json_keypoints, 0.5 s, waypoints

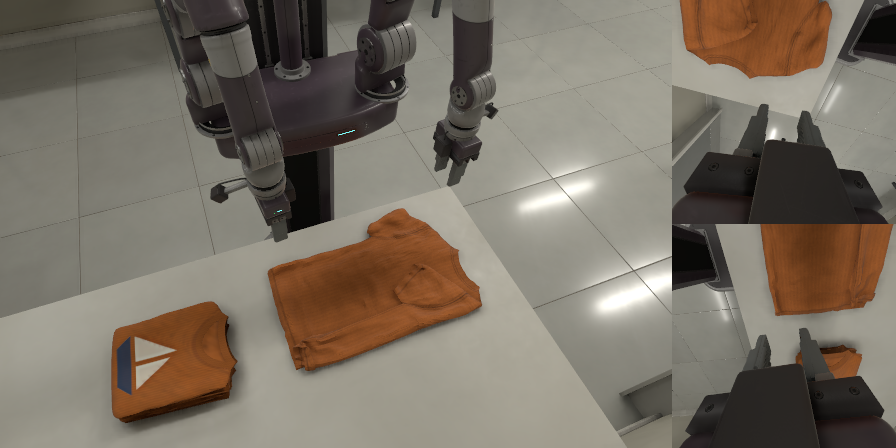R 316 -141 1016, 1 1 -100, 99 13 1, 40. L 288 262 1016, 1 0 -100, -99 -14 -1, 40. Base. Camera 832 -177 1732, -55 18 -82, 30 95 0
{"right": {"points": [314.9, -141.6, 1135.6, 286.4, -144.9, 1015.2, 345.9, -137.2, 1015.9]}, "left": {"points": [286.9, 261.4, 1135.6, 258.6, 257.5, 1015.2, 318.4, 265.8, 1016.0]}, "base": [0.0, 0.0, 0.000]}

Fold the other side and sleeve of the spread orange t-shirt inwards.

{"right": {"points": [323.1, -140.0, 1134.0, 293.6, -143.4, 1013.9, 353.1, -135.7, 1014.1]}, "left": {"points": [295.1, 262.9, 1133.1, 265.8, 259.0, 1013.0, 325.6, 267.2, 1013.3]}, "base": [2.8, 0.3, -0.001]}
